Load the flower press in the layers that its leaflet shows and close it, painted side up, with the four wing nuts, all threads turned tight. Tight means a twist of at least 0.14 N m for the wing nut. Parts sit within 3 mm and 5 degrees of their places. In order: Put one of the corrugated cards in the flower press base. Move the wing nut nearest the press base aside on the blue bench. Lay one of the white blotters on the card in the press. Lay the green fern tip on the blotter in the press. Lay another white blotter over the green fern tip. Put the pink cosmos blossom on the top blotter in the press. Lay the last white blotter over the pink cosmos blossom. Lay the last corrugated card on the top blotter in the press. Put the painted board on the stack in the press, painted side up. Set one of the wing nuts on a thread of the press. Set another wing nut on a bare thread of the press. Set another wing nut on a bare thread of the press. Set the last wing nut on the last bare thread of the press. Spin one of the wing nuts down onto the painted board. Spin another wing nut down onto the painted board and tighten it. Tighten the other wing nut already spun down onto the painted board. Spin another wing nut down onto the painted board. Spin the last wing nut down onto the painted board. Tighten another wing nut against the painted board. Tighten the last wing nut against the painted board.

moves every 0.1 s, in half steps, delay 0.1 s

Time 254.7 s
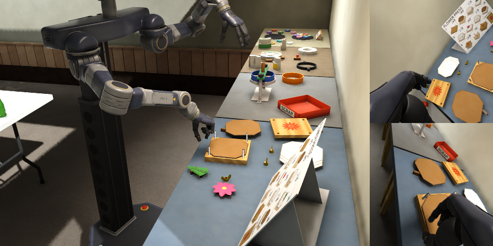C526 R511681594500600500586500552010t515529624i515565625m507543574r490540566l479539560e439604525 L548596655500600500428500570096t515512623i521394624m504394625r487393622l472396602e508590733

Re504498502
R497498499500500500500
hold
hold
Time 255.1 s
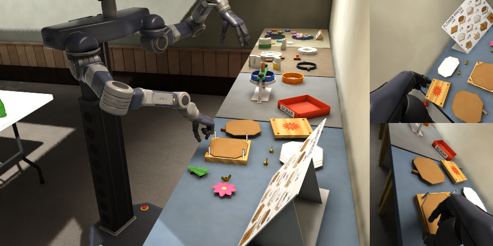C526 R511681594500600500587500550010t515529624i515565625m507543574r490540566l479539560e439604525 L548596655500600500428500570096t515512623i521394624m504394625r487393622l472396602e508590733

R497518499
R497536499
R497538499
R501526497
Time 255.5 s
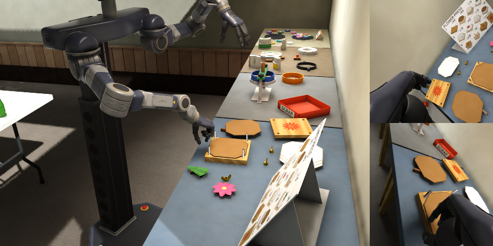C526 R511685594500600500586500550010t515529624i515565625m507543574r490540566l479539560e439607525 L548596655500600500428500570096t515512623i521394624m504394625r487393622l472396602e508590733

R503512498
R506500498
R500478500
R496458498e501468494
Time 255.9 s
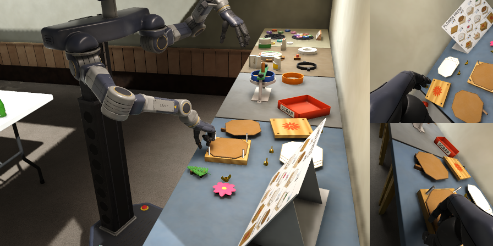C526 R512689594500600500586500550010t515529624i515565625m507543574r490540566l479539560e440609526 L548596655500600500428500570096t515512623i521394624m504394625r487393622l472396602e508590733

R509448482496500505500
R530448463494500509500
R546454450492500513500
R553462442491500516500
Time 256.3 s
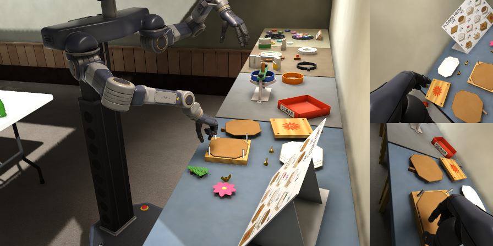C526 R515679589496600498586504550010t515529624i515565625m507543574r490540566l479539560e442600526 L548596655500600500428500570096t515512623i521394624m504394625r487393622l472396602e508590733

R553468442491500516500
R548472446492500513500e529492521
R537476458495500511500e526492521
R523482473497500507500
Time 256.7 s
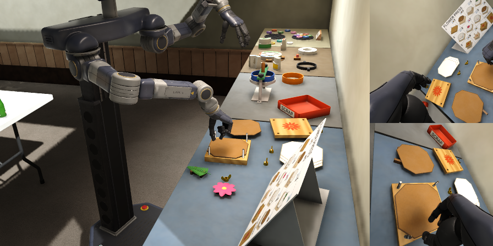C526 R526672577485599491585517549010t515529624i515565625m507543574r490540566l479539560e447597529 L548596655500600500428500570096t515512623i521394624m504394625r487393622l472396602e508590733

R510492486497500502500
hold
hold
hold
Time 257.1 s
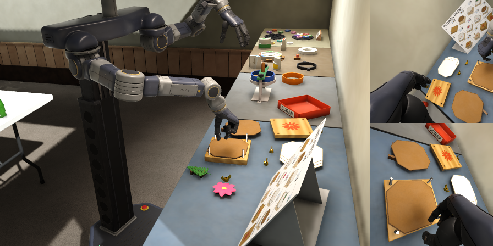C526 R530670573482598490585521549010t515529624i515565625m507543574r490540566l479539560e449596531 L548596655500600500428500570096t515512623i521394624m504394625r487393622l472396602e508590733

R480506516504500495500
R461516536506500491500
R444524553507500486500e474502479
R434528564508500483500e471498479
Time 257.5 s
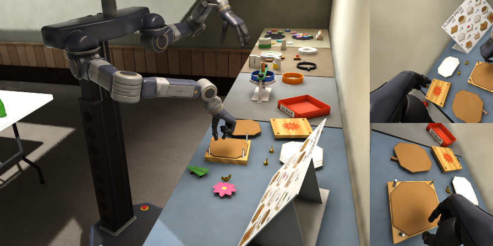C526 R526672577485599492585517550010t515529624i515565625m507543574r490540566l479539560e447597529 L548596655500600500428500570096t515512623i521394624m504394625r487393622l472396602e508590733

R434528567510500483500e477506484
R441528562512500485500
R456528542508500490500
R477522523504500495500
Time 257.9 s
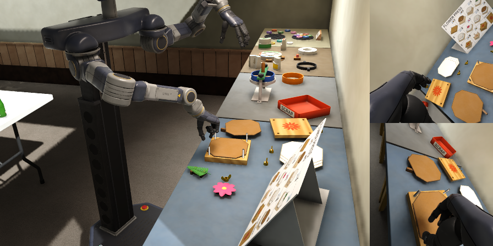C526 R514678591498600498586503550010t515529624i515565625m507543574r490540566l479539560e442598526 L548596655500600500428500570096t515512623i521394624m504394625r487393622l472396602e508590733

R490514510
hold
hold
hold
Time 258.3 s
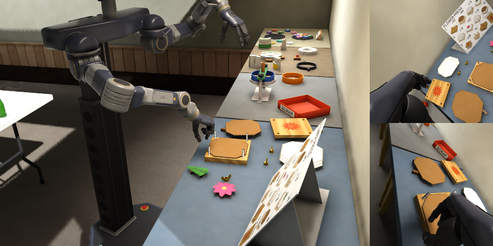C526 R511681594500600500586500550010t515529624i515565625m507543574r490540566l479539560e441602525 L548596655500600500428500570096t515512623i521394624m504394625r487393622l472396602e508590733

R496516498
R496534498
R499538498e503520505
R502528499e503516505
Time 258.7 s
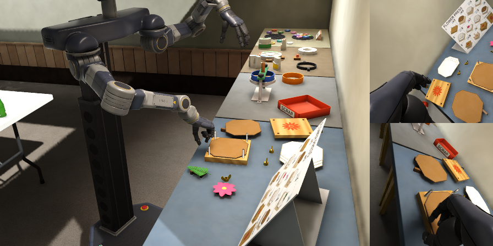C526 R511686594500600500586500550010t515529624i515565625m507543574r490540566l479539560e441605525 L548596655500600500428500570096t515512623i521394624m504394625r487393622l472396602e508590733

R503514498501502497500e503510505
R503502498e504498502
R499478498500500500500e501484497
R495458496e498470494
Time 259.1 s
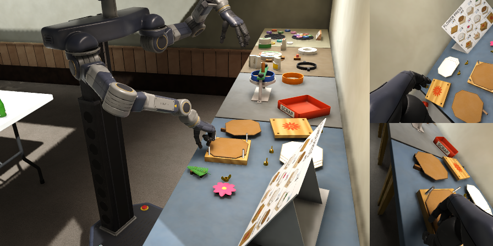C526 R512688594500600500587500550010t515529624i515565625m507543574r490540566l479539560e441606526 L548596655500600500428500570096t515512623i521394624m504394625r487393622l472396602e508590733

R511448480496500505500e505452497
R531448464494500509500e516450506
R547454451492500513500e518460509
R553462442491500516500e522480514
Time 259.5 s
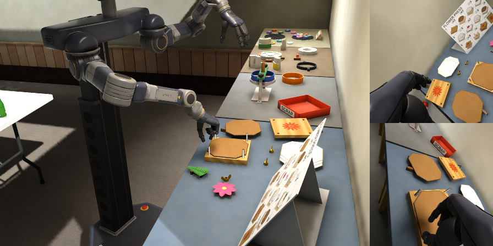C526 R516678588496600497587505550010t515529624i515565625m507543574r490540566l479539560e443598526 L548596655500600500428500570096t515512623i521394624m504394625r487393622l472396602e508590733

R553468442491500516500e524494518
R548470446493500514500e525498519
R534478458495500511500e524498518
R523484473496500505500
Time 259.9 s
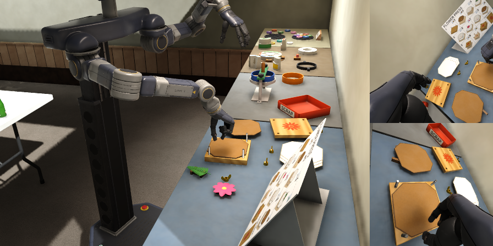C526 R527671576484598491585518549010t515529624i515565625m507543574r490540566l479539560e448595530 L548596655500600500428500570096t515512623i521394624m504394625r487393622l472396602e508590733

R510490486497500502500
hold
hold
hold
hold
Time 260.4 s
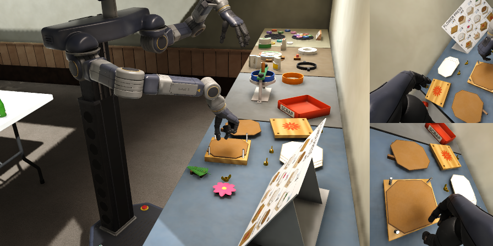C526 R530670573482598490585521549010t515529624i515565625m507543574r490540566l479539560e450594531 L548596655500600500428500570096t515512623i521394624m504394625r487393622l472396602e508590733

hold
R497500499
hold
R497500499
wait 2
R481506518504500495500
R463516537506500491500
R445522551507500486500
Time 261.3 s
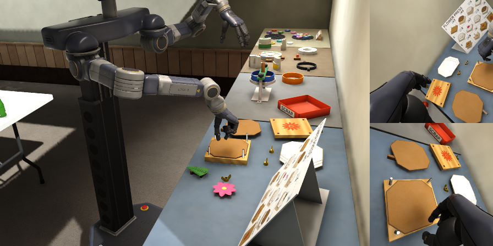C526 R529671575483598491585519549010t515529624i515565625m507543574r490540566l479539560e449595531 L548596655500600500428500570096t515512623i521394624m504394625r487393622l472396602e508590733

R436526563508500483500e477496480
R432528568510498483500e484498487
R439528563510498486500e486512490 Le503502498
R457528544508500490500e492522496
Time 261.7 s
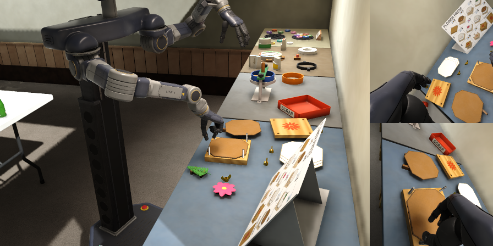C526 R517676588495600496586506550010t515529624i515565625m507543574r490540566l479539560e444594527 L548596655500600500428500570096t515512623i521394624m504394625r487393622l472396602e508590733

R477524523e497526499
R490514507e496518498
R496504501502500499500e496506498
R497500499
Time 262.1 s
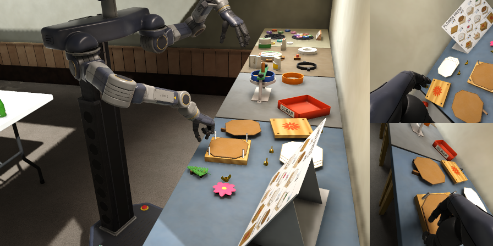C526 R511681594500600500586501551010t515529624i515565625m507543574r490540566l479539560e442599526 L548596655500600500428500570096t515512623i521394624m504394625r487393622l472396602e508590733

hold
R497502499
R496516498
R496532498
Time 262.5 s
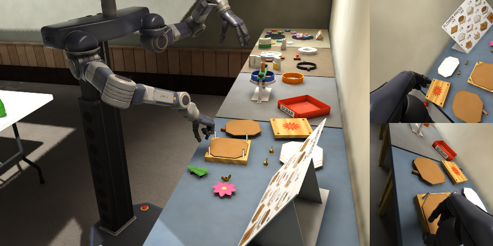C526 R511682594500600500586500550010t515529624i515565625m507543574r490540566l479539560e442599526 L548596655500600500428500570096t515512623i521394624m504394625r487393622l472396602e508590733

R498536497
R499528498497500499500
R502516499
R503502498
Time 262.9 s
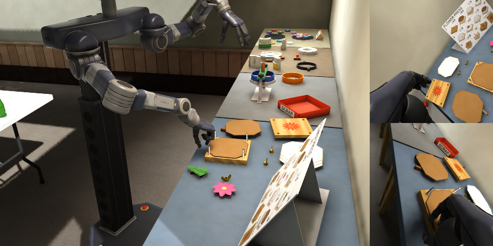C526 R511689594500600500586500551010t515529624i515565625m507543574r490540566l479539560e442604527 L548596655500600500428500570096t515512623i521394624m504394625r487393622l472396602e508590733

R499478498e503478498
R496458498500500500500e502464496
R509448482498502504500
R530446463495500511500
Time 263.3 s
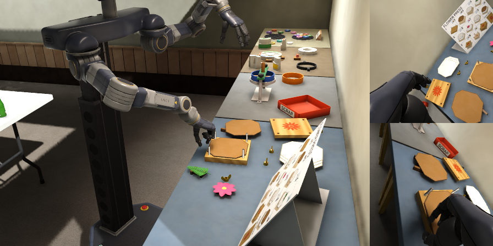C526 R512685593500600499586501550010t515529624i515565625m507543574r490540566l479539560e443601526 L548596655500600500428500570096t515512623i521394624m504394625r487393622l472396602e508590733

R546454450493500514500
R554462444493500514500
R553468442493500514500
R548472446492500513500e526498521
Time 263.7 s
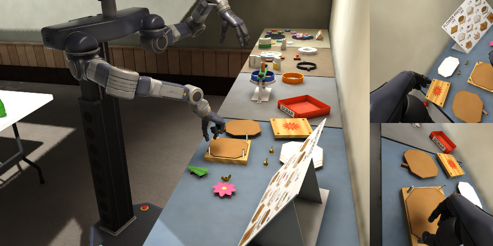C526 R521675583491599494586511550010t515529624i515565625m507543574r490540566l479539560e445593528 L548596655500600500428500570096t515512623i521394624m504394625r487393622l472396602e508590733

R537478458492500510500
R523482473496500508500
R510490486
hold
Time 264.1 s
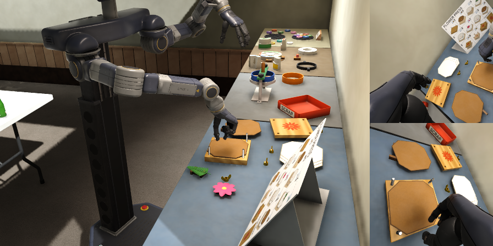C526 R529670574482598490585521549010t515529624i515565625m507543574r490540566l479539560e450593532 L548596655500600500428500570096t515512623i521394624m504394625r487393622l472396602e508590733

hold
hold
R480508516501500494500
R461516536505500489500
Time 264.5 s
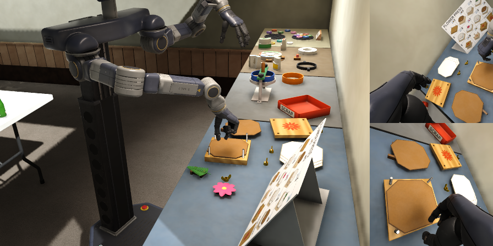C526 R529670574482598490585521549010t515529624i515565625m507543574r490540566l479539560e450593532 L548596655500600500428500570096t515512623i521394624m504394625r487393622l472396602e508590733

R445522554507500486500e474494479
R434526564508500483500e480490485
R434528567509500482500e486494490
R439530560510500483500e490506492
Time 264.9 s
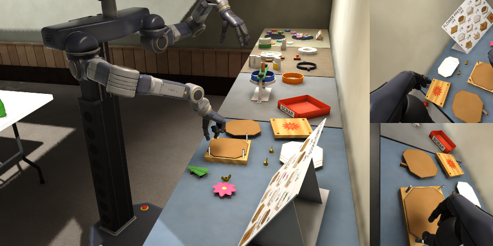C526 R518676586493600494586508550010t515529624i515565625m507543574r490540566l479539560e445591528 L548596655500600500428500570096t515512623i521394624m504394625r487393622l472396602e508590733

R459528542508500490500e494522495
R477524523504500495500
R488516508
hold
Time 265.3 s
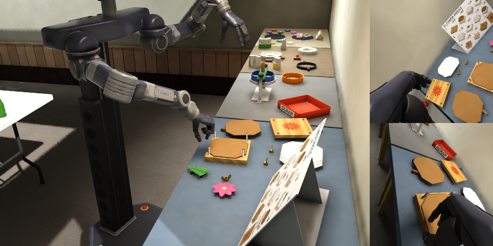C526 R511681594500600499586500550010t515529624i515565625m507543574r490540566l479539560e444595527 L548596655500600500428500570096t515512623i521394624m504394625r487393622l472396602e508590733

hold
hold
R496516498
R498532497503500501500
R499534498
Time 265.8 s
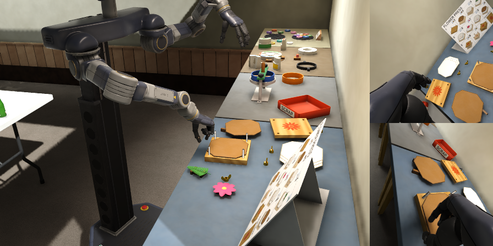C526 R511683594500600499587500550010t515529624i515565625m507543574r490540566l479539560e443597527 L548596655500600500428500570096t515512623i521394624m504394625r487393622l472396602e508590733

R501526497
R503516498
R505500497
R498478501
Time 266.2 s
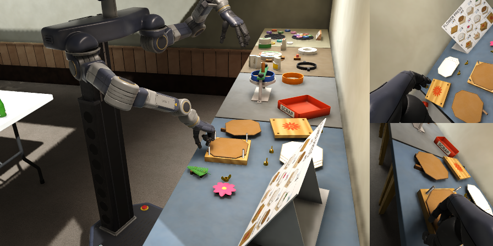C526 R512689593500600500587500550010t515529624i515565625m507543574r490540566l479539560e444601527 L548596655500600500428500570096t515512623i521394624m504394625r487393622l472396602e508590733

R496458498e502462499
R511448480498500504500e508440504 Le502500499
R530448463494500509500
R546454450492500513500
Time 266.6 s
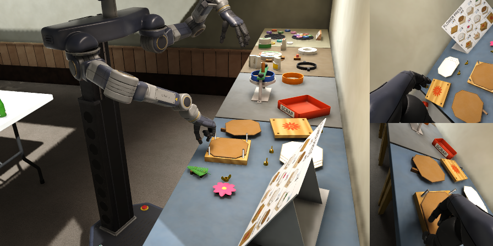C526 R513682592499600499587501550010t515529624i515565625m507543574r490540566l479539560e444594527 L548596655500600500428500570096t515512623i521394624m504394625r487393622l472396602e508590733

R552462445491498516500
R553468442491498516500
R548472446493500514500e521506517
R535478459495500511500
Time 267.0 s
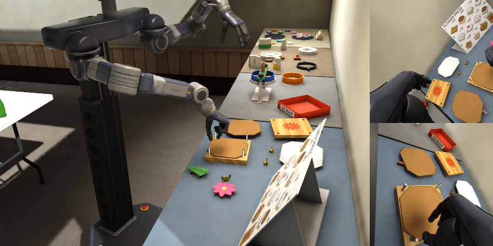C526 R524673580488599493585514550010t515529624i515565625m507543574r490540566l479539560e447591530 L548596655500600500428500570096t515512623i521394624m504394625r487393622l472396602e508590733

R523482473497500507500
R510492486498500504500
R501496494
hold
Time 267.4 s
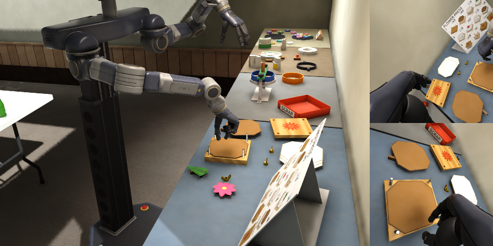C526 R530670573482598490584521550010t515529624i515565625m507543574r490540566l479539560e450591532 L548596655500600500428500570096t515512623i521394624m504394625r487393622l472396602e508590733

hold
R480508516501500494500
R461516536505500489500
R445524554507502486500e480486485
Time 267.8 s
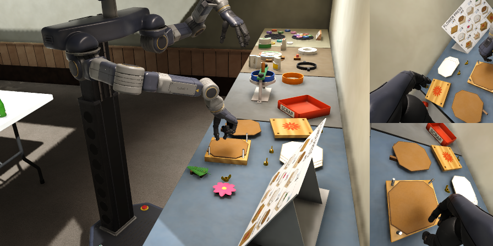C526 R527671576484598491585518550010t515529624i515565625m507543574r490540566l479539560e450591532 L548596655500600500428500570096t515512623i521394624m504394625r487393622l472396602e508590733

R434528564508502483500
R433530565509500482500
R439528560510500483500
R456528542508500490500
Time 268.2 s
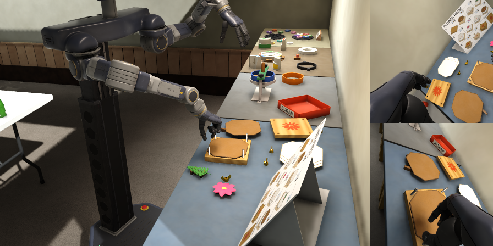C526 R515677589497600497586504550010t515529624i515565625m507543574r490540566l479539560e446588529 L548596655500600500428500570096t515512623i521394624m504394625r487393622l472396602e508590733

R475526524504500495500
R490514510e503514501
hold
R497500499
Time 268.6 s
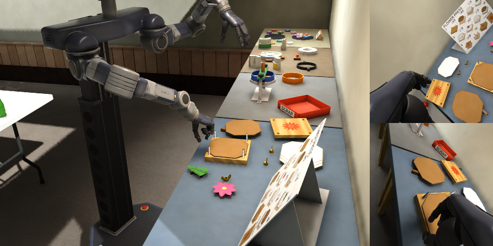C526 R511681594500600500586500550010t515529624i515565625m507543574r490540566l479539560e445592528 L548596655500600500428500570096t515512623i521394624m504394625r487393622l472396602e508590733

hold
R497502499
R496520498
R496536498
